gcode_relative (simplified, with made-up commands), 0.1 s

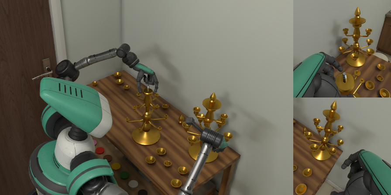R 517 -271 309, -9 24 -97, 92 40 1, 38, tips 15 11 125, 15 83 125, 6 44 74, -10 40 66, -21 39 60. L 490 191 297, -13 -48 -87, -96 28 -1, 38, tips 16 -10 124, 15 -83 125, 6 -44 67, -10 -41 59, -22 -40 54. Base. Camera -166 -1066 1336, 36 71 -61, 90 -44 4

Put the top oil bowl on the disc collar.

T1 G91 G1 X0.0 Y0.0 Z0.0 A0.0 B0.0 C0.0 S37.4
T2 G91 G1 X0.5 Y1.0 Z0.3 A0.0 B0.0 C-0.2 S41.0
T2 M100 (middle) 0.0 0.1 2.5
T2 M100 (ring) 0.0 0.7 2.4
T2 M100 (little) 0.4 0.7 1.9
